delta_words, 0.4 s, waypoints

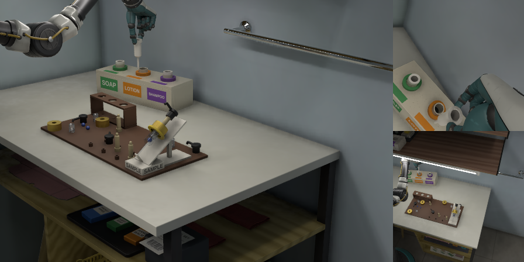R -184 457 2046, -1 100 0, 38 1 93, 14, tips 15 25 124, 15 64 125, 6 45 62, -10 42 56, -22 42 51. Base. Camera 1469, 0 35 94, 100 0 0

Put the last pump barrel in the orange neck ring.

R right 12 down 4 away 35 cw 6 tipright 1 close 14t501510498i502490497m500500500r500499501l500500500 B500500500
